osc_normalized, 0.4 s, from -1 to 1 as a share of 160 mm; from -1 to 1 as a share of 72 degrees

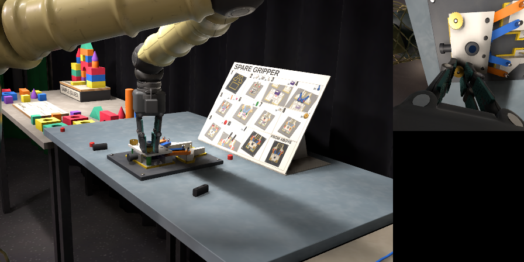R 528 -177 76, -1 0 -100, 90 -44 -1, 19. Base. Camera -122 -1125 408, 63 73 -25, 76 -65 2

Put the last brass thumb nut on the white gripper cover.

[0.003, 0.005, -0.001, -0.003, -0.002, -0.612, 1.00, 0.000, 0.000, 0.000]
